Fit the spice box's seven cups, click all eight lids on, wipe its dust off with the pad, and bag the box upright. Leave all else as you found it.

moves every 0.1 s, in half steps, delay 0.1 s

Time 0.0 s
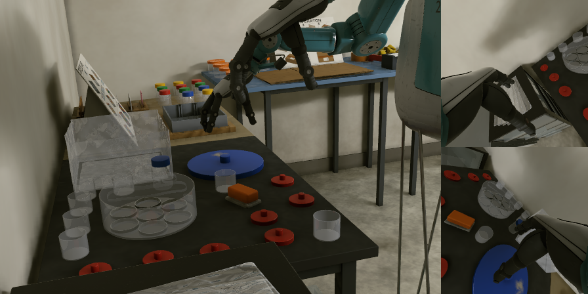C517 R498580541500600500406500466096t515488623i521606624m504606625e589534572 L513535423500600500594500534096t515512623i521394624m504394625e568497366

hold
B501498497
B503494490
B505488480
B507482470
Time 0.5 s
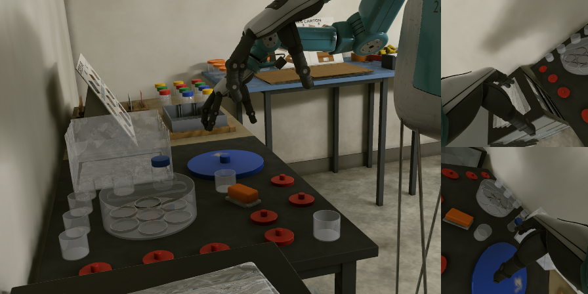C517 R499580547500600500405500469096t515488623i521606624m504606625e591534575 L510535428500600500595500531096t515512623i521394624m504394625e564497370

B510476461
B512471453
B514466445
B515461438
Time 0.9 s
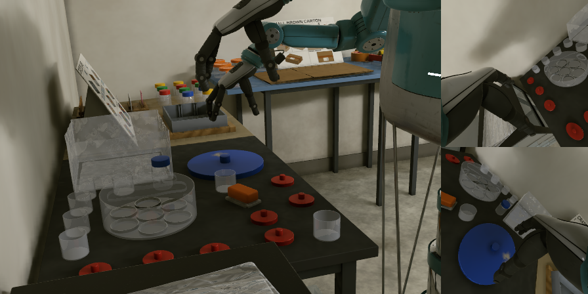C517 R503580574500600500402500482096t515488623i521606624m504606625e598534589 L497536455500600500598500518096t515512623i521394624m504394625e542497389

B516458432
B516455428
B517453424
B518452422
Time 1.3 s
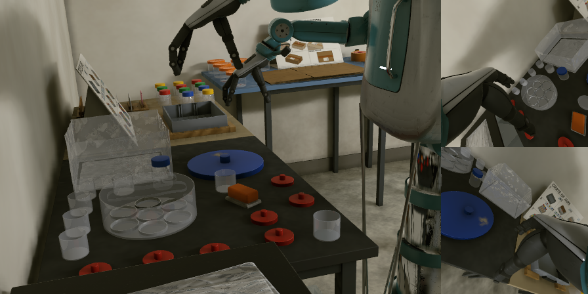C517 R518580614500600500400500504096t515488623i521606624m504606625e614534608 L486536499500600500600500496096t515512623i521394624m504394625e515497425

B518451421
B518451422
B517453423
B517455426
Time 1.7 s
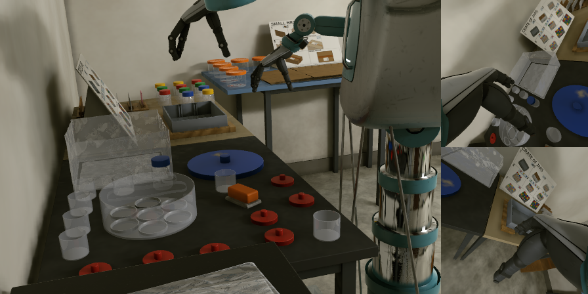C517 R543580653500600500404500528096t515488623i521606624m504606625e635534624 L485536549500600500596500472096t515512623i521394624m504394625e496497470

B516457430
B515460436
B514464442
B512469449
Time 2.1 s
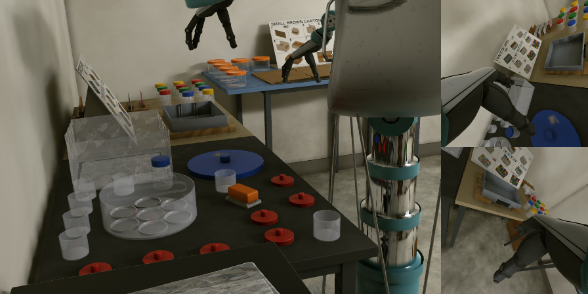C517 R571581680500600500412500547096t515488623i521606624m504606625e655534633 L493536590500600500588500453096t515512623i521394624m504394625e488497510

B510474457
B509479466
B507485475
B504491485
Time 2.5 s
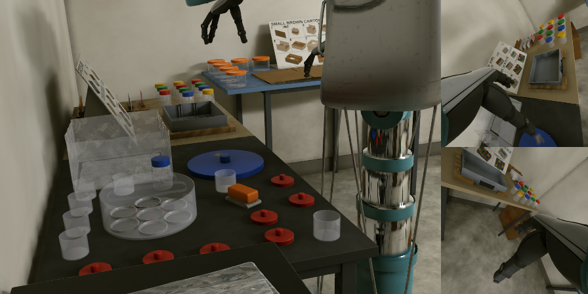C517 R589581692500600500417500556096t515488623i521606624m504606625e667534636 L501536611500600500583500444096t515512623i521394624m504394625e487497533

hold
hold
hold
hold
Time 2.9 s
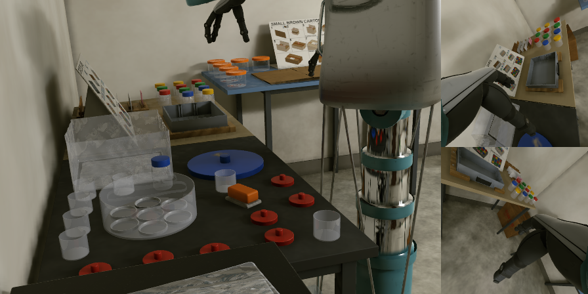C517 R590580692500600500418500557096t515488623i521606624m504606625e668534636 L502535612500600500582500443096t515512623i521394624m504394625e487497534

hold
hold
hold
hold
hold
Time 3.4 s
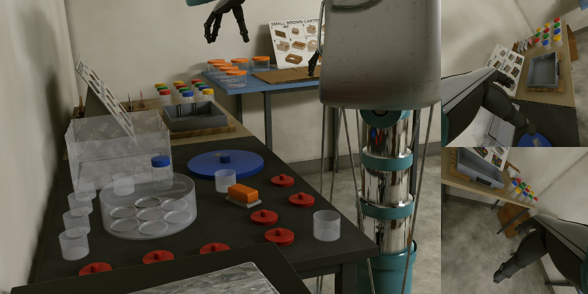C517 R590580692500600500418500557096t515488623i521606624m504606625e668534636 L502535613500600500582500443096t515512623i521394624m504394625e487497534

hold
L501496503503502499500
L499490509506502499500e503514499
L498486513509504497500e506526499
L495480518512504496500e507534497
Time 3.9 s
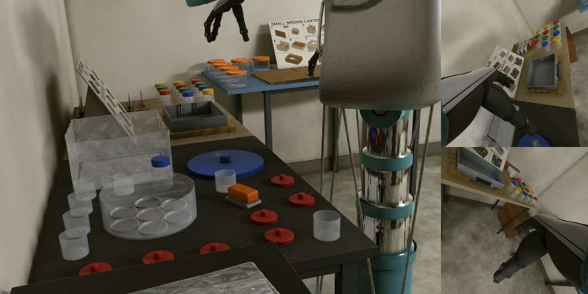C517 R590580692500600500418500557096t515488623i521606624m504606625e668534636 L502534613500600502582501442096t515512623i521394624m504394625e487498534

L490474519515504496500e508538496
L481470518518502495500e510546492
L468468512521500494500e512554489
L453470505521498497500e515560484
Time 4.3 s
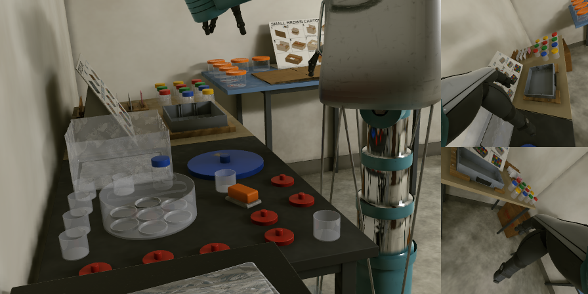C517 R590580692500600500418500557096t515488623i521606624m504606625e668534636 L500529618504599513580504440096t515512623i521394624m504394625e489506533

L434476495520492499500e519564482
L417484481520486499500e524568478
L403496462517482499500e529570474
L390510442512476501500e533568469
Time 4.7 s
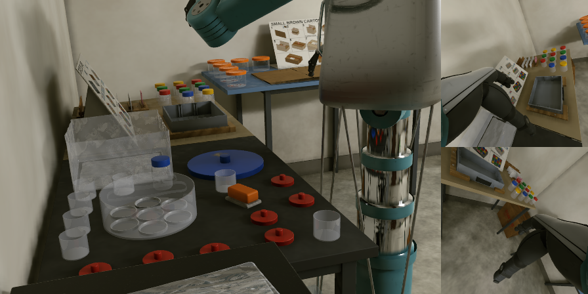C517 R590580692500600500418500557096t515488623i521606624m504606625e668534636 L487524617506596527583511446096t515512623i521394624m504394625e493519529

L383528420504470501500e537566467
L383548398500468500500e540566464
L386564379493466500500e543564461
L397576362488464499500e544558459
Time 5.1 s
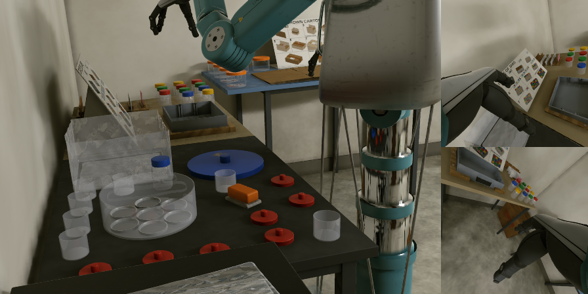C517 R590580692500600500418500557096t515488623i521606624m504606625e668534636 L462529601500594533592513463096t515512623i521394624m504394625e500533522

L412584351484464499500e546552459
L431588344479466496500e545544460
L450586344477470495500e543538461
L467580351477472495500e540532464
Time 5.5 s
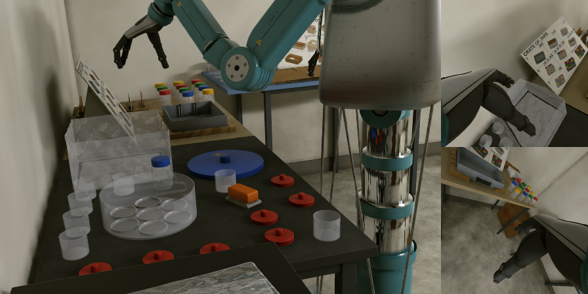C517 R590580692500600500418500557096t515488623i521606624m504606625e668534636 L443546570495597522599508487096t515512623i521394624m504394625e510545513

L480570364478476493500e536526471
L491556384480480494500e530520477
L499542408483484493500e523514479
L501528436488490497500e516510487
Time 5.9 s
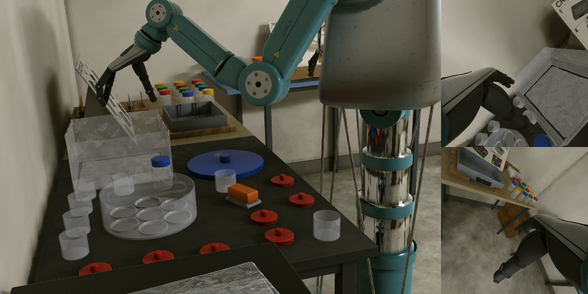C517 R590580692500600500418500557096t515488623i521606624m504606625e668534636 L438563537498600505600501505096t515512623i521394624m504394625e519551505

L502516465492494497500
L502508487
hold
hold
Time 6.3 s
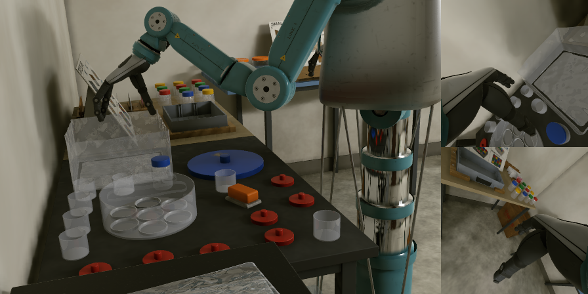C517 R590580692500600500418500557096t515488623i521606624m504606625e668534636 L438566530500600500600500509096t515512623i521394624m504394625e520552504

hold
hold
Li501500500
Li502500500m501500500
Li502500500m502500500
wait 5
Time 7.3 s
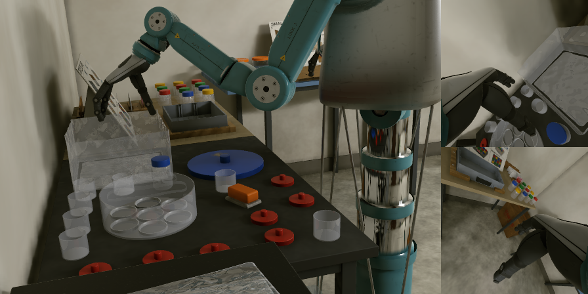C517 R590580692500600500418500557096t515488623i521606624m504606625e668534636 L438566530500600500600500509096t515512623i523394624m506394625e520552504

L494520498t500495501i501509501m500506500
L485542497t500490501i501514501m500511500
L476568493t500489501i500514501m500512500
L471584493t500487500i500511500m500512500
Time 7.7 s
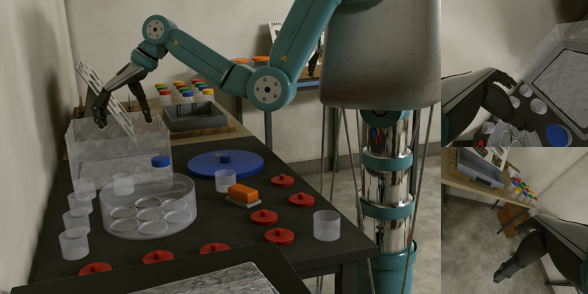C517 R590580692500600500418500557096t515488623i521606624m504606625e668534636 L435574530500600500600500509082t515503624i524408626m506404625e521552504

L476588493t500489500i500504500m500511500
L482582495t500495500i500504500m500505500
L489564498i500499500m501500500
L496542499t500492500i500504500m500503500
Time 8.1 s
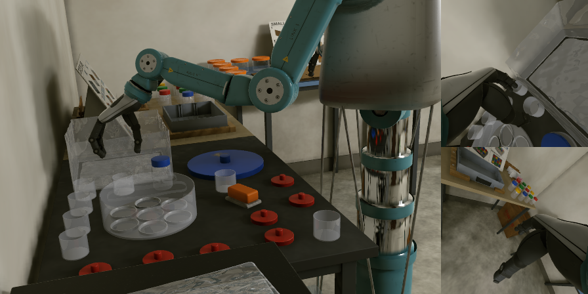C517 R590580692500600500418500557096t515488623i521606624m504606625e668534636 L431590529501600500600499509066t515494624i524413626m506412625e522553503

L498522499t500498500i500501500m500502500
Lt500492500i500504500m500505500
L500500500t500502500i500500499m500501500
Li500500499
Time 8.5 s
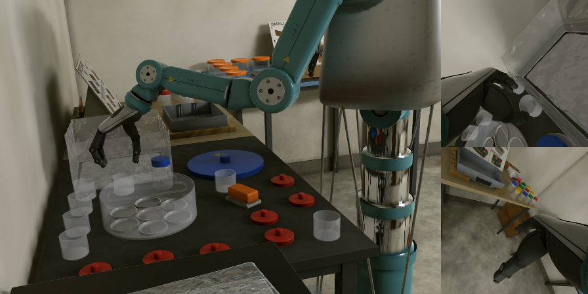C517 R590580692500600500418500557096t515488623i521606624m504606625e668534636 L431594528500600500600500509058t515489624i524416626m506415625e522553503

L500504500t500499500i500502500m500503500
L500530500t500496500i500506501m500505500
L500556500m500505500
L500556500t500496500i500505500m500505500
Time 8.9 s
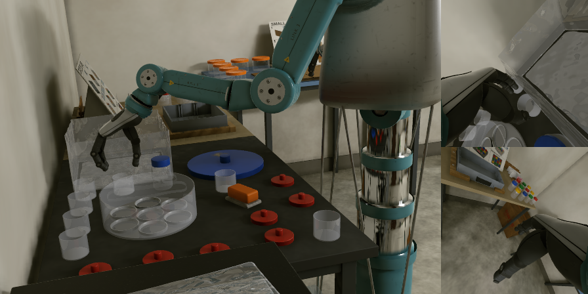C517 R590580692500600500418500557096t515488623i521606624m504606625e668534636 L430600528500600500600500509053t515487625i524420626m506419625e523553504

L500538500t500496500i500505500m500505500e498498492
L500518500t500496500i500506500m500505500e498498489
L500506500t500496500i500505500m500505500
Lt500501500i500500499m500505500
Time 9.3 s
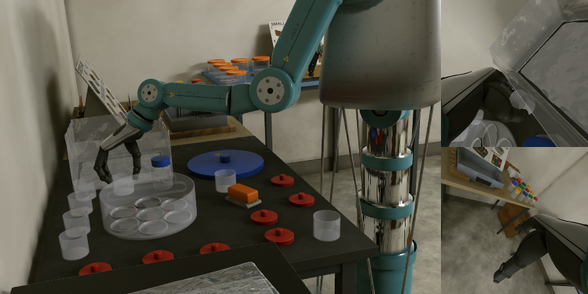C517 R590580692500600500418500557096t515488623i521606624m504606625e668534636 L430605528500600500600500509046t515485625i524424626m506424625e522553503

Lt500497499i500502499m500501499
Lt500493499i500504499m500502499
Lt500489499i499505500m500502499
Lm500503499
L500498500t501490499i499505499m500504499
L501480498i500506499e497498486
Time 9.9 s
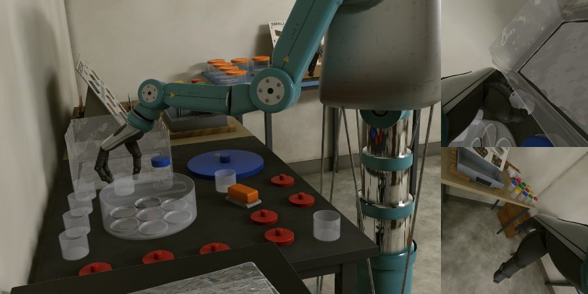C517 R590580692500600500418500557096t515488623i521606624m504606625e668534636 L431605529500600500600500509043t515484624i524425625m506425625e522553503

L501456498499502502500
L503430492499512502500
L508416484500522500500
L520422458501530498500
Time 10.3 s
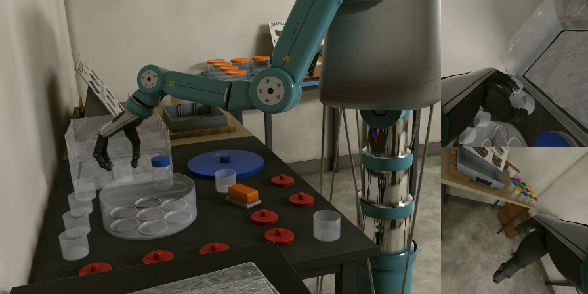C517 R590580692500600500418500557096t515488623i521606624m504606625e668534636 L431594528499600500600501503043t515484624i524426625m506426625e522553499

L534440434501536498500
L544460416500540500500
L549478408500540500500
L550488403501538498500
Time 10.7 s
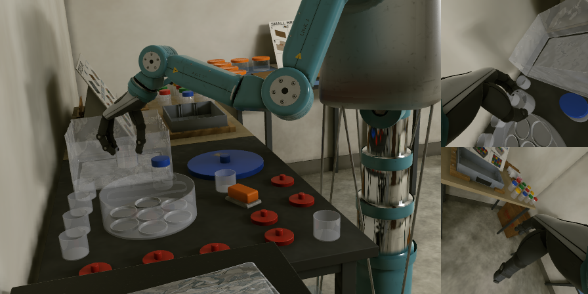C517 R590580692500600500418500557096t515488623i521606624m504606625e668534636 L440583511499600500596501473043t515484624i524426625m506426625e528551476

L549492405501538498500
L545502414500534500500
L539514427500530500500
L524524453500520500500
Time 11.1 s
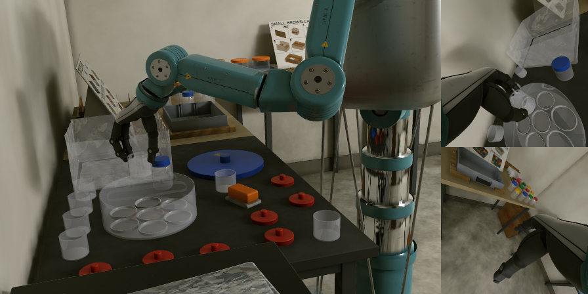C517 R590580692500600500418500557096t515488623i521606624m504606625e668534636 L449582494499600500588501452043t515484624i524426625m506426625e536546462

L510526478498512499500
L503518495
L501508498
hold
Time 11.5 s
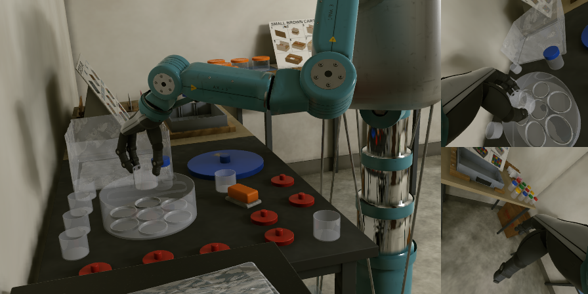C517 R590580692500600500418500557096t515488623i521606624m504606625e668534636 L451586490500600500584500445043t515484624i524426625m506426625e539544457

hold
L499526502
L501550503
L501560503
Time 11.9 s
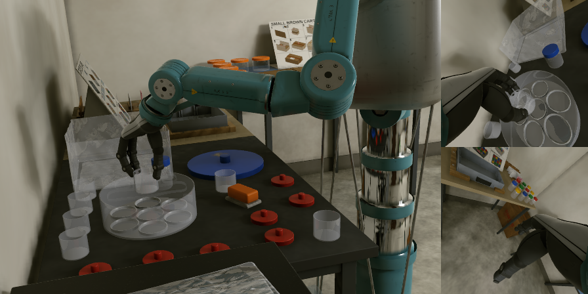C517 R590580692500600500418500557096t515488623i521606624m504606625e668534636 L451592490500600499584500445043t515484624i524426625m506426625e540545459

L500556500
L500546500
L500534500
L500524500
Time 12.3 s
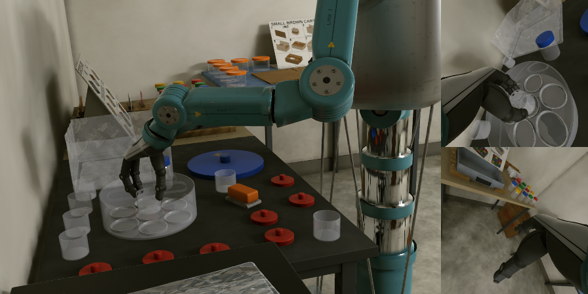C517 R590580692500600500418500557096t515488623i521606624m504606625e668534636 L451601490500600500584500445043t515484624i524426625m506426625e540546461

L500520500
hold
hold
hold
Lt501493500i499504500m500503500
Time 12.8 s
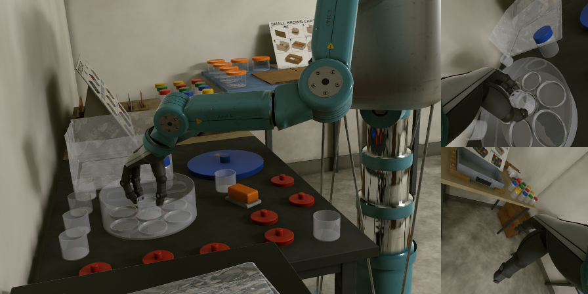C517 R590580692500600500418500557096t515488623i521606624m504606625e668534636 L451604490500600499584500445044t515484625i524426626m506425625e540547462

L500500500t500498500i500501500m500501500
Lt500501500i500499500m500499500
Lt500501500i500499500
Lt500502500i500498500m500498500
L500496500t500502500i500497500m500497500
L500480500t500505500i500493500m500493500
L504458498503502499500t500506500i500492500m500492500
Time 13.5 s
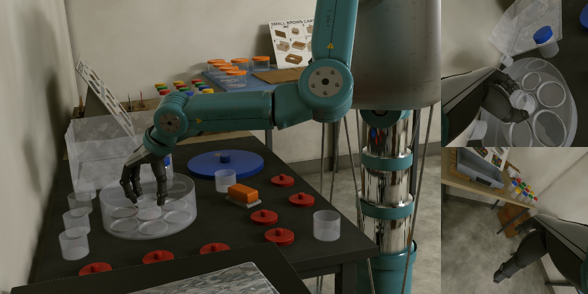C517 R590580692500600500418500557096t515488623i521606624m504606625e668534636 L451602490500600499584500445051t515488625i524421625m506421625e540547461

L517440492504510498500t500504500
L536434485504520498500e519476460
L564448475505530496500i499499500e539474456
L586468468506534494500m500499500
